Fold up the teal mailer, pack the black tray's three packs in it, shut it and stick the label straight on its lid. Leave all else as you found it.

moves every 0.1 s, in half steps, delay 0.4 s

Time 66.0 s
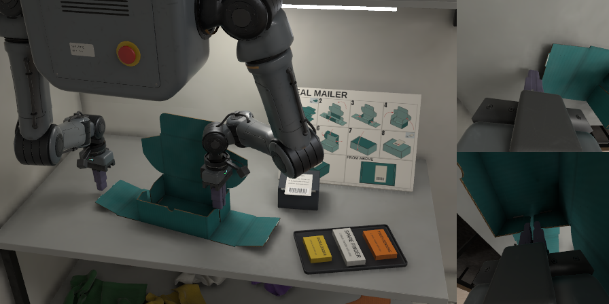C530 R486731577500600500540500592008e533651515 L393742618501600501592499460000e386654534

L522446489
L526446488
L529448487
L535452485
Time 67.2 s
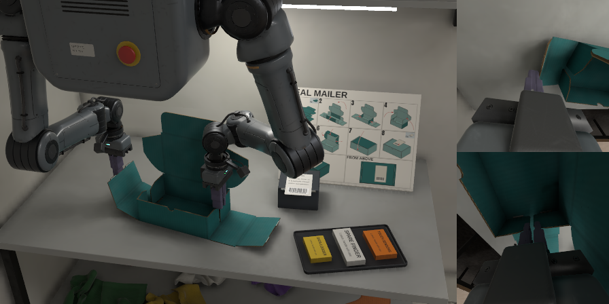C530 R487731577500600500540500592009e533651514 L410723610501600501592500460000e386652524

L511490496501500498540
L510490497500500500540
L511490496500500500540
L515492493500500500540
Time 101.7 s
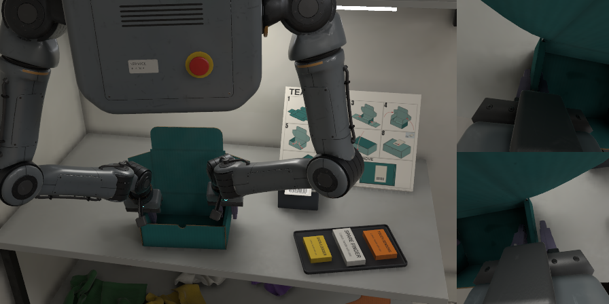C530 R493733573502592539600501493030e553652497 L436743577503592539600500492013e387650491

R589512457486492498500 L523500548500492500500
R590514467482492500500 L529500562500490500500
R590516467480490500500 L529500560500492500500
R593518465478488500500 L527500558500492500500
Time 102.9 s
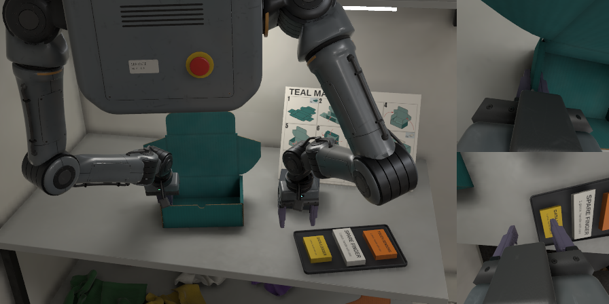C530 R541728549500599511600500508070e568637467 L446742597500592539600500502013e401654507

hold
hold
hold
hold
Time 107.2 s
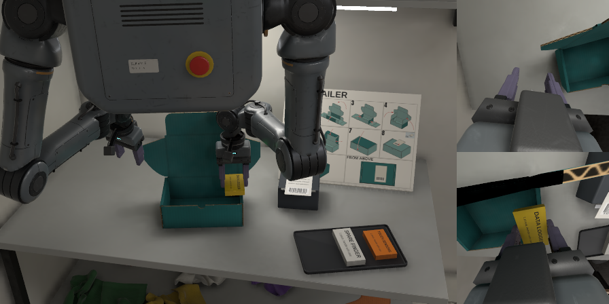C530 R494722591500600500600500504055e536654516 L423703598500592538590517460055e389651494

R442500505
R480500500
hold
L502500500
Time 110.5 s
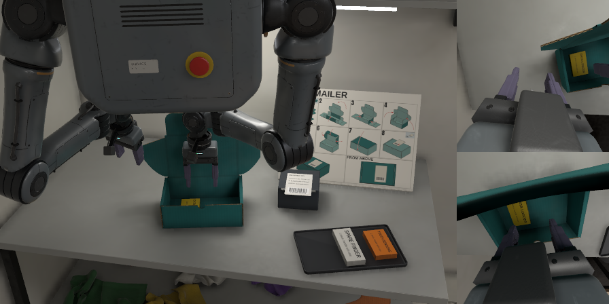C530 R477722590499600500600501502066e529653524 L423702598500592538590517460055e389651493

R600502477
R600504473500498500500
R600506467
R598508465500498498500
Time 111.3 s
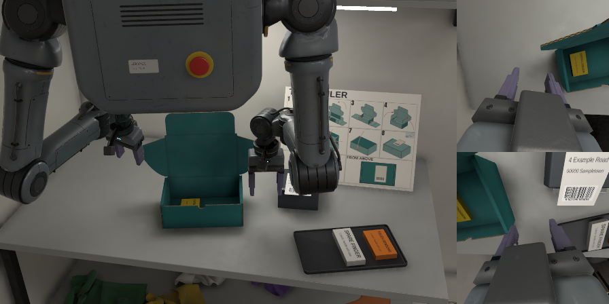C530 R522723579499600500600501503066e541654500 L423702598500592538590517460055e389651493

R597510461500496500500e540486475
R597510461e546484475
R597510461498496500500e548480475
R597510461e550478477
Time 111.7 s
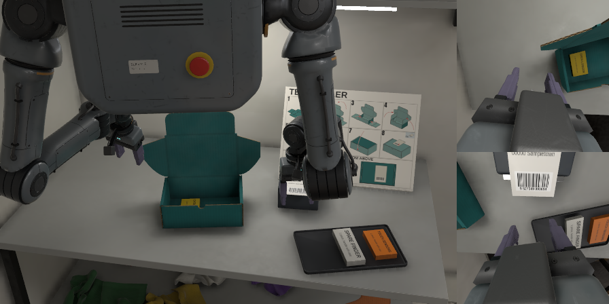C530 R543725570499600500600501506066e547653492 L423702598500592538590517460055e389651493

R597508463500496500500e550476477
R597508461500496498500
R597508461500496498500
R595510461500496500500
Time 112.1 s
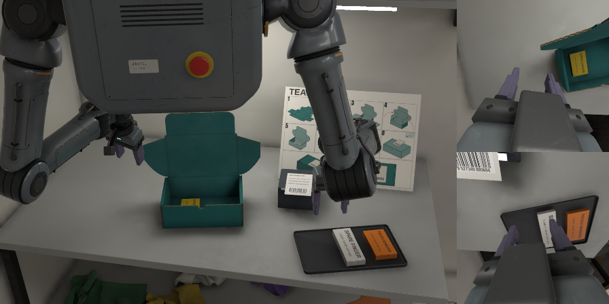C530 R565727562499600500600501509066e557649486 L423702598500592538590517460055e389651493

R589510463
R554504479500498500500
R518500492
hold
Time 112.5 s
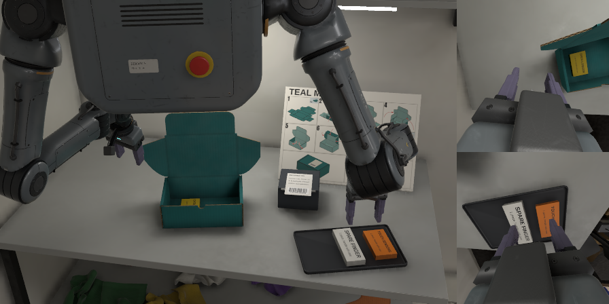C530 R586729553500600500599500512066e568643482 L423702598500592538590517460055e389651494

hold
hold
hold
hold
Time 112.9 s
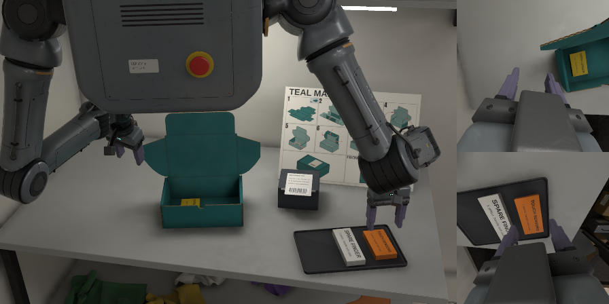C530 R596730549499600500599501513066e574640480 L423702598500592538590517460055e389651494

R498500500
hold
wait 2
R496540500
R492576498
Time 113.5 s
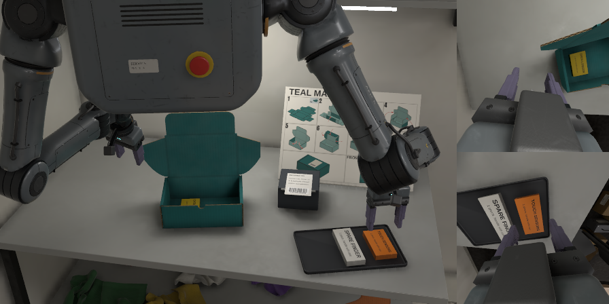C530 R596730549499600500599501513066e574640480 L423702598500592538590517460055e389651494

R492568498
R500542500
R502524502
R500514500
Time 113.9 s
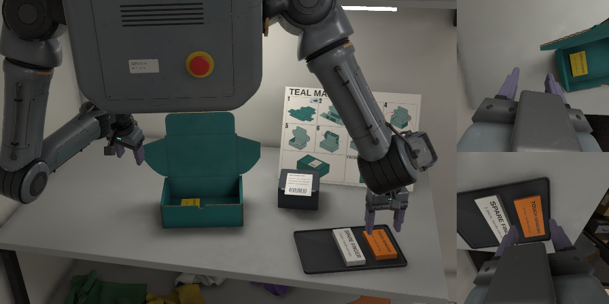C530 R595736549499600499599501513066e573640480 L423702598500592538590517460055e389651494

R498508498
hold
hold
R500500500500502500460
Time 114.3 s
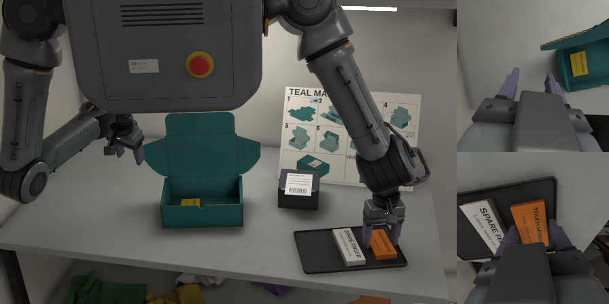C530 R595745549499600500599501513066e573641483 L423702598500592538590517460055e389651494

R500500500500502500460
R500500500500500500460
hold
hold
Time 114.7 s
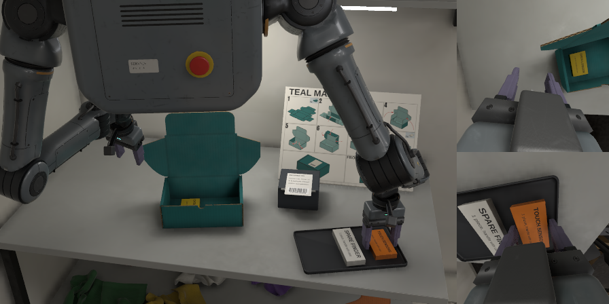C530 R595745549499600500599501513066e573641483 L423702598500592538590517460055e389651494

R500500500500500500490
R500500500500500500490
R500500500500500500490
R500492500500500500490
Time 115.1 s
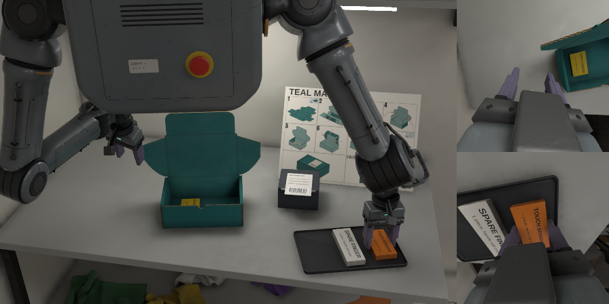C530 R595745549499600500599501513057e573641483 L423702598500592538590517460055e389651494

R500456500
R496418502
R482410512
R460422523
R433452537500502500500
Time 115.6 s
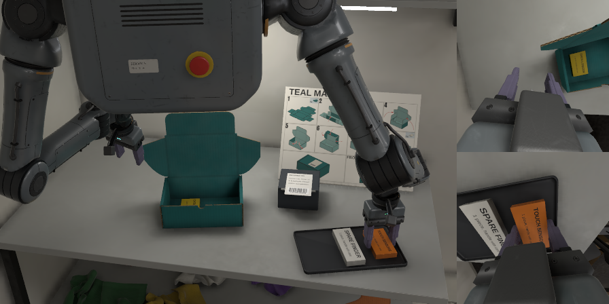C530 R595743549499600500599501513056e573641483 L423702598500592538590517460055e389651494

R415480547
R407494551500502500500e455532539
R409494553500502500500
R409494551500502502500
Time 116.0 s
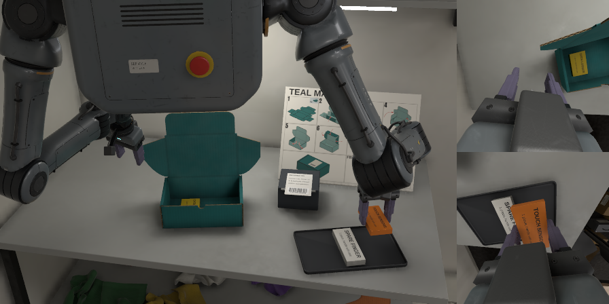C530 R589725552500600500599500512056e571641480 L423703598500592538590517460055e389651494

R409496551
R409496551500502500500
R409496549500504500500e425522539
R409496549e414520531
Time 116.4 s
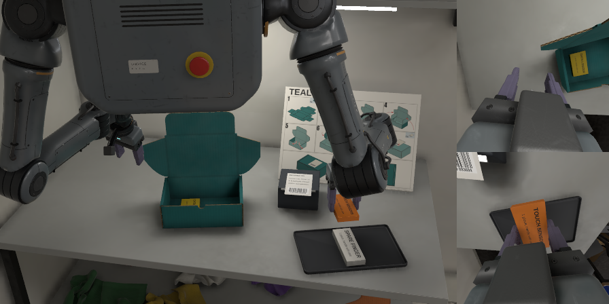C530 R569724563500600500599500511056e562648487 L423702598500592538590517460055e389651494

R407496551500502500500e436512523
R411494551500502500500
R411494549500502500500
R407496541500502500500
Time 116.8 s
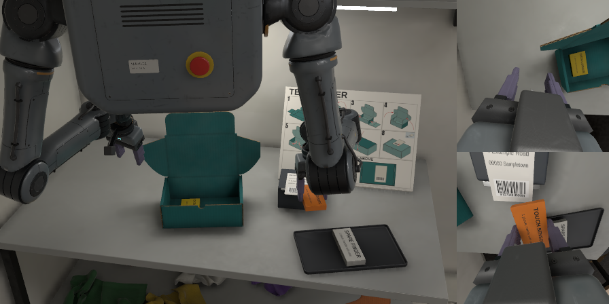C530 R549723574499600500600501508056e550653497 L423702598500592538590517460055e389651494

R404498533502504500500
R400500525
R400500517500502500500
R398502513500504502500
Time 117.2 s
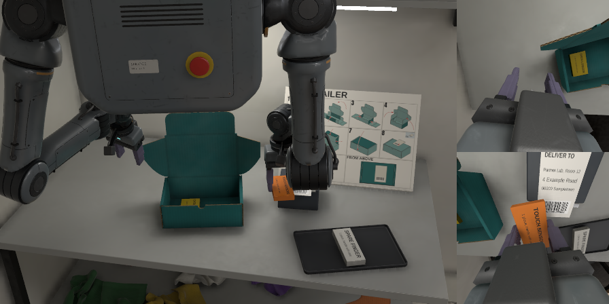C530 R528722585500600499600500507056e539655504 L423702598500592538590517460055e389651494

R396502513
R398502515500502500500
R406502513500504500500
R442500507
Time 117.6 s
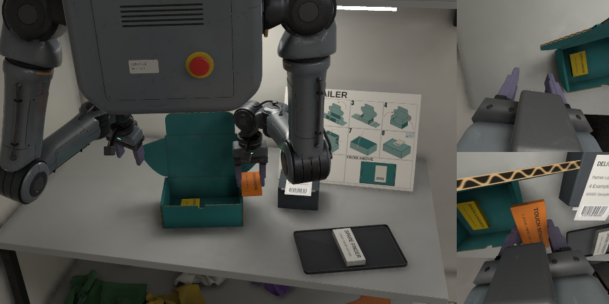C530 R506722590500600500600500504056e538655512 L423702598500592538590517460055e389651494

hold
R502500500
hold
R500504500
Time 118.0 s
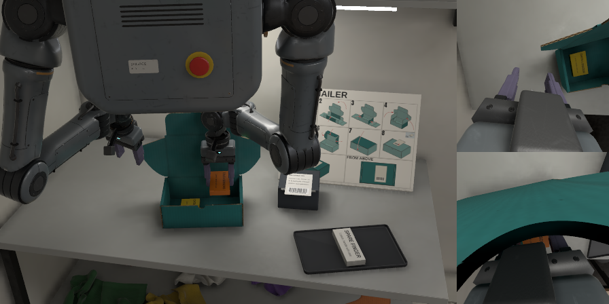C530 R485722593500600500600500502056e533654521 L423702598500592538590517460055e389651494

R500534500
R500566500
R502578502e525490540
R502576502
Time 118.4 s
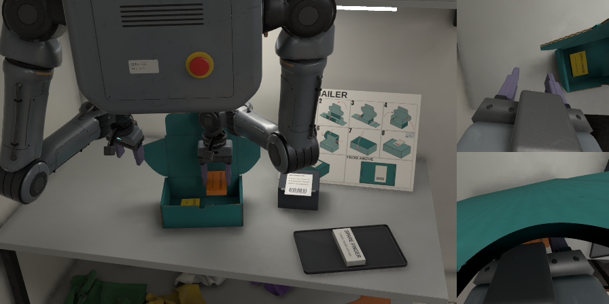C530 R484723593500600500600500502056e532654522 L423702598500592538590517460055e389651494

R502560500
R502540498
R500524500
R500514502502498500512
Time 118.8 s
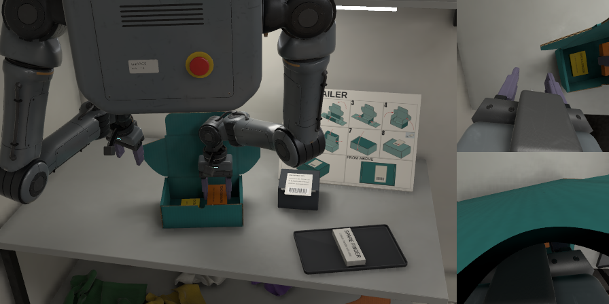C530 R485737593500600500600500502056e536653528 L423702598500592538590517460055e389651494

hold
R500502498500500500500
hold
hold
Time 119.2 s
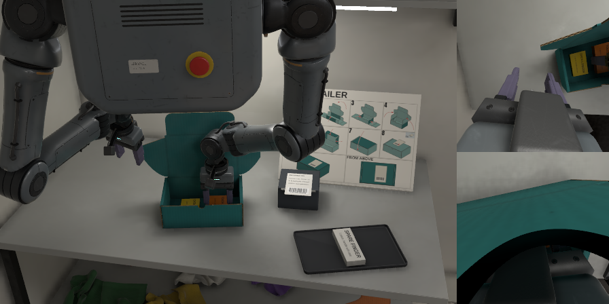C530 R485745593500600500600500502056e536651532 L423702598500592538590517460055e389651494

hold
hold
hold
R500492500
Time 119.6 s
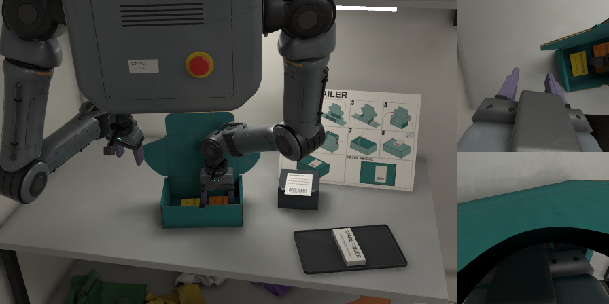C530 R485745593500600500600500502068e536651533 L423702598500592538590517460055e389651494

R500456500
R500418500
R504402498
R512408494
R546438483
R578472471
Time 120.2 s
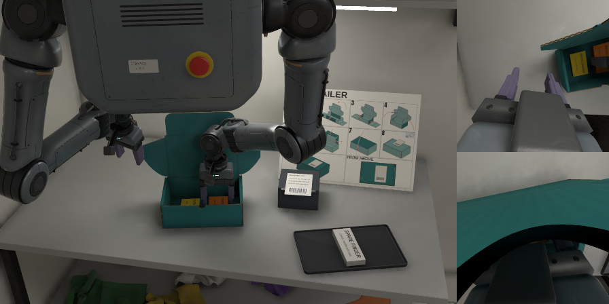C530 R485739593500600500600500502068e537652531 L423702598500592538590517460055e389651494

R597494463
R597500463498500500497
R593504461
R591506459e523496450
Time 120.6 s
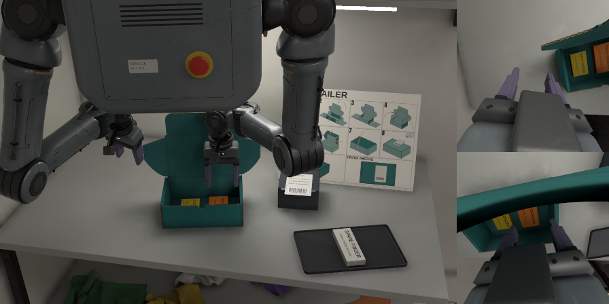C530 R491722591499600501600501502068e535654519 L423702598500592538590517460055e389651493

R591508455500498498500e529494452
R591510453500496498500
R587512449500494500500
R587512449500494500500
